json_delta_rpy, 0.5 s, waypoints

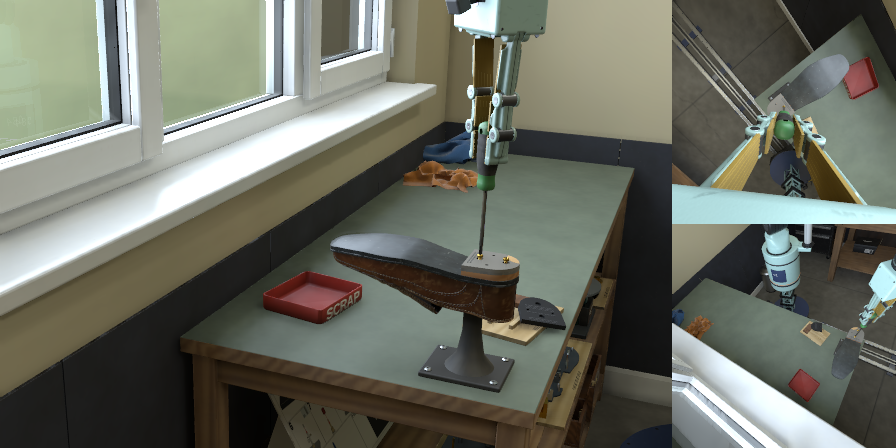R 629 590 1147, 0 -1 -100, 49 -87 0, 31. Base. Camera 692 1875 1429, 12 -94 -31, -99 -13 2

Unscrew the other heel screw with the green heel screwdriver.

{"arm": {"position": {"x": -0.6, "y": 0.7, "z": 3.3}, "rotation": {"roll": 0.2, "pitch": -0.1, "yaw": -41.9}, "grip": 0.00}}
